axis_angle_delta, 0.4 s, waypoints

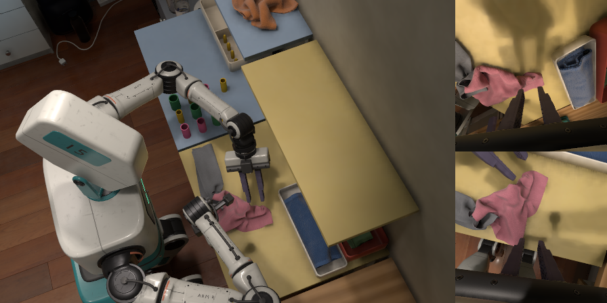R 294 -101 66, 13 1 -99, 10 -99 0, 30. L 441 -30 83, -6 -51 -86, 93 -34 14, 31. Base. Camera 267 -600 1515, 9 46 -88, 93 -35 -9

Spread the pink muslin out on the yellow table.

right position: -0.7 3.5 -5.0; rotation: 0.04 -0.47 -0.88 10.8
left position: 0.0 0.0 0.0
base: 0.0 0.0 0.0
